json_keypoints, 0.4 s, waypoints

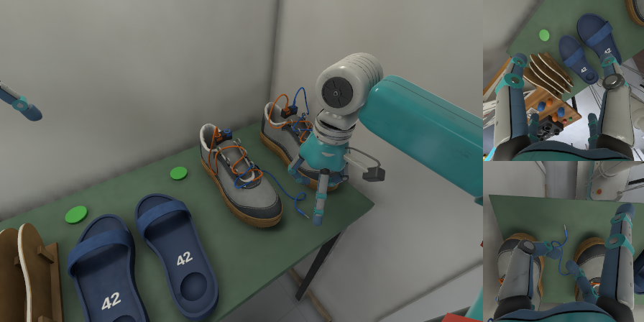R 299 -342 103, 0 1 -100, 71 70 1, 15, tips 0 -14 111, 90 0 114, 0 14 111, -96 0 109. L 479 88 312, 0 0 -100, 0 -100 0, 126, tips 0 73 123, 73 0 123, 0 -73 123, -73 0 123. Base. Head -36 44. Camera 142 -48 463, 58 -42 -70, -59 -81 0
{"right": {"points": [298.4, -343.3, 222.7, 286.6, -354.6, 102.6, 311.2, -330.3, 102.9], "thumb": [0.0, -14.1, 111.1], "index": [90.1, 0.0, 113.7], "middle": [0.0, 13.9, 111.0], "ring": [-95.7, 0.0, 108.9]}, "left": {"points": [479.3, 88.2, 432.3, 479.1, 15.2, 312.3, 479.1, 161.3, 312.3], "thumb": [0.0, 72.7, 123.1], "index": [72.8, 0.0, 123.1], "middle": [0.0, -72.8, 123.1], "ring": [-72.8, 0.0, 123.1]}, "base": [0.0, 0.0, 0.000], "head": [-0.629, 0.775]}

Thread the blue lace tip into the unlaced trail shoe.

{"right": {"points": [299.6, -343.3, 222.7, 294.8, -359.2, 102.6, 306.2, -326.4, 102.8], "thumb": [0.0, -14.2, 111.1], "index": [94.4, 0.0, 109.9], "middle": [0.0, 14.0, 111.0], "ring": [-96.0, 0.0, 108.6]}, "left": {"points": [479.6, 88.2, 432.1, 479.5, 15.2, 312.1, 479.4, 161.3, 312.1]}}
